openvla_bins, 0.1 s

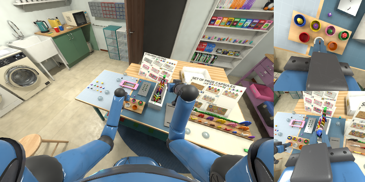R 228 -42 621, 0 -23 97, 100 0 0, 19. L -96 82 844, 9 30 95, 97 17 -15, 4. Base. Head 0 49. Camera 1630, 0 -66 -75

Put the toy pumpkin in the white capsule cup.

128 128 128 128 128 128 46 129 129 130 128 128 128 17 128 128 128 128 128
